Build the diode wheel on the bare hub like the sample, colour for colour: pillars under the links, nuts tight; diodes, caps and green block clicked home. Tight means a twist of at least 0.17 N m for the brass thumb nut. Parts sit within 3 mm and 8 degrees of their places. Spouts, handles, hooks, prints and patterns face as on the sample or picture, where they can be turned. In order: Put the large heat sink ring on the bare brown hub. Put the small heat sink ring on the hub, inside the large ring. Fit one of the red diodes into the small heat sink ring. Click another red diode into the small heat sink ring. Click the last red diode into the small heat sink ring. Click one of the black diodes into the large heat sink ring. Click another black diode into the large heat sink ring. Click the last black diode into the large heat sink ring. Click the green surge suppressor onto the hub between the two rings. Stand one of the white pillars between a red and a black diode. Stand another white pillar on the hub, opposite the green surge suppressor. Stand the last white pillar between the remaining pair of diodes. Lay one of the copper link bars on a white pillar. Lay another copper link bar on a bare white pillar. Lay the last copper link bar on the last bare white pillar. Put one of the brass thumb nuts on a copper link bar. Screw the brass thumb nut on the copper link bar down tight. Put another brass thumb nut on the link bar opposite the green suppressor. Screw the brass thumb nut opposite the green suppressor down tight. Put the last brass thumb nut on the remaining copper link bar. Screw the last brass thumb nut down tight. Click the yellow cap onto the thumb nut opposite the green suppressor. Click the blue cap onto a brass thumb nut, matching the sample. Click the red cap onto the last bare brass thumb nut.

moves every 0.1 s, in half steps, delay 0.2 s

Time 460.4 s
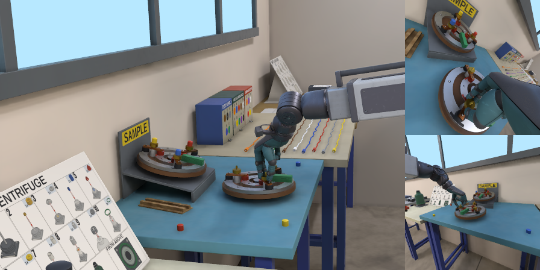C513 R539614630499600499472501596015t513532622i524562623m506562621r492528565l483531556e574561596

R497500503501584497500
R497500503499572498500
R499500503499560498500
R499500503499540498500
Rt511525489m500491496
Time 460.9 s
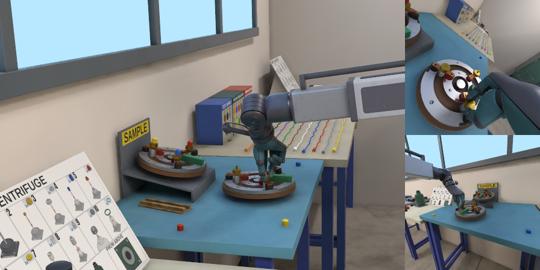C513 R539614630499600499546501589015t513533622i524561623m506563622r492529564l483531556e552561597

hold
R500500500499502498500
hold
R499500503t510524490
R499500503500500500500t505512496i498494499m500496499r500500499
